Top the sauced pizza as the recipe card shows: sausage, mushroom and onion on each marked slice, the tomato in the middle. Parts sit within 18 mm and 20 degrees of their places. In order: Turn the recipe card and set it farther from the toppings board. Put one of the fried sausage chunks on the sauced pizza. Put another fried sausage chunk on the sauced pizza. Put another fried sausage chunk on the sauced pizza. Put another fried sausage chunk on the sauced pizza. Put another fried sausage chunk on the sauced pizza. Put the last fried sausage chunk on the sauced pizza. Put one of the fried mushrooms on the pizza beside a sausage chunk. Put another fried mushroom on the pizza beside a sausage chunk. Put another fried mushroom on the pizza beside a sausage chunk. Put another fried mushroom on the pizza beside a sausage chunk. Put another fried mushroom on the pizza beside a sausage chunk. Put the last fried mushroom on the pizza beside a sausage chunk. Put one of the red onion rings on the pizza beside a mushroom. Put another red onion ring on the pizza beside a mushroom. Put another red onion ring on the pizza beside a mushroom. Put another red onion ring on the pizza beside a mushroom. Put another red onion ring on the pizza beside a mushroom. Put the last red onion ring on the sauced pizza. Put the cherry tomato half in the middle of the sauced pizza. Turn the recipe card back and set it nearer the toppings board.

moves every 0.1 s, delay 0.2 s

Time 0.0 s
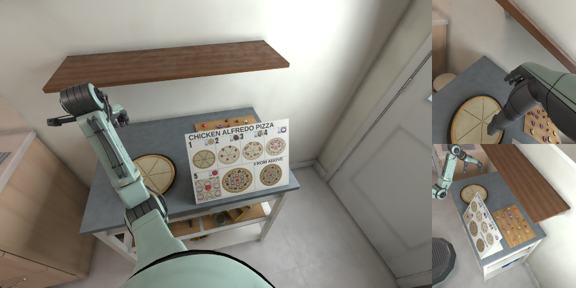C546 R408620379500600500474500597115t519487648i527625649m505626650r484626645e451631309 E485547

hold
R500498500
R500494500e500494500
R500489500e500489500
R500484500e500484500
R500479500e500480501
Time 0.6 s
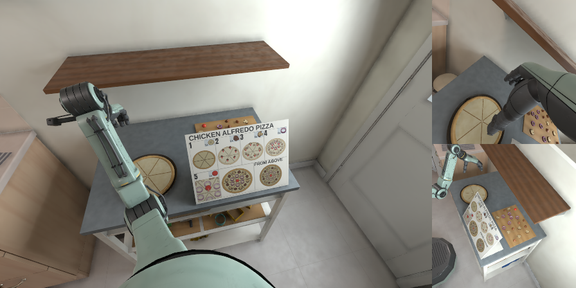C546 R408619379500600500474500597115t519487648i527625649m505626650r484626645e451631309 E485547

R500475500e499477502
R500476500e499478501
R500479500e500480500
R500481499e500481500
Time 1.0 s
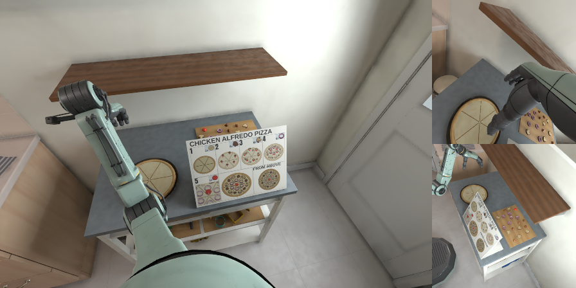C546 R408618379500600500474500597115t519487648i527625649m505626650r484626645e450631310 E485547

R500482499e500482499
R500481500e500481500
R500482500e501481500
R501480500e501480500
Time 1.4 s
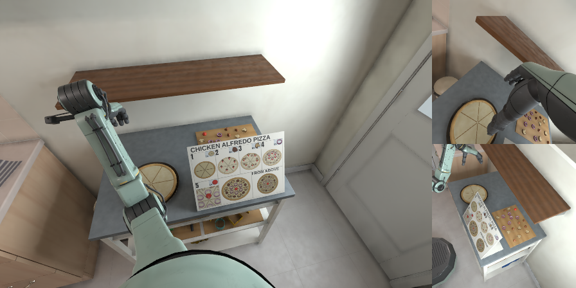C546 R408618379500600500474500597115t519487648i527625649m505626650r484626645e450631310 E485547

R501479500e500479500
R500479500e500479500
R500480500e500479500
R500480500e500480500
